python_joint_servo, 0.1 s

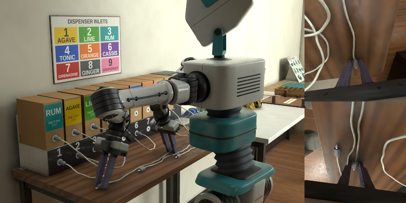R joints 94 -8 -116 95 -86 88 4, 334 -22 866, 6 -41 -91, 99 13 0, 24. L joints 93 84 -122 133 -122 91 -28, 271 447 866, -5 42 -91, -99 -14 0, 24. Torso joints 397. Base. Camera -772 1247 1451, 68 -70 -21, -72 -70 -1
right.servo_j([1.649, -0.136, -2.026, 1.666, -1.502, 1.532, 0.064])
right.gripper.move(0.024)
left.servo_j([1.631, 1.467, -2.128, 2.316, -2.134, 1.588, -0.484])
left.gripper.move(0.024)
torso.move(0.397)
base.move(0.000, 0.000, 0.000)

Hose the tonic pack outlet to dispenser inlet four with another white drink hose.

right.servo_j([1.648, -0.135, -2.027, 1.666, -1.503, 1.530, 0.062])
right.gripper.move(0.000)
left.servo_j([1.629, 1.466, -2.129, 2.313, -2.134, 1.584, -0.485])
left.gripper.move(0.000)
